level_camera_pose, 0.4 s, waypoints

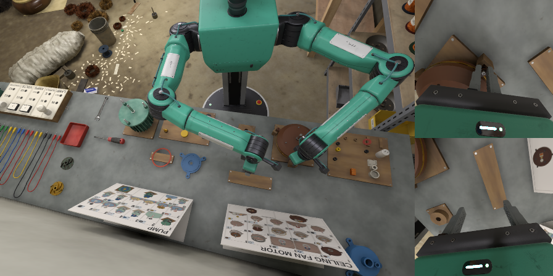R 89 876 230, 0 100 0, -38 0 -93, 80. L 306 958 259, 0 100 0, -92 0 -40, 12. Base. Camera 1810, -11 92 38, 99 12 0
R522719307500600500462500407080 L577739315500600500408500460012 B500500500

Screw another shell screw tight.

L575739315500600500401500511007
